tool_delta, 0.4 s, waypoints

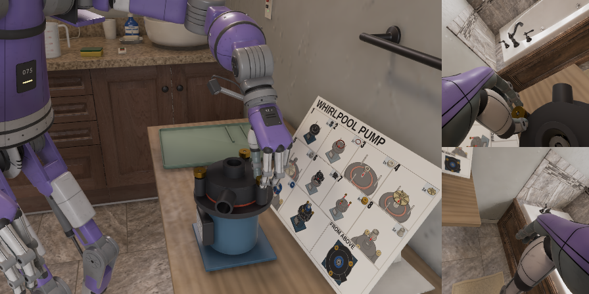R -286 374 400, 0 100 0, 89 0 -45, 96, tips 15 -12 123, 21 106 124, 4 106 125, -13 107 122. L 85 394 648, 0 100 0, -36 0 93, 16, tips 20 -31 124, 24 -63 126, 6 -60 125, -10 -40 61. Base. Camera 596, 0 45 89, 100 -1 0

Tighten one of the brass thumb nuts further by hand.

R500500500 L502500500501500543484t495473489i497517494m500510495r500499496 B500500500
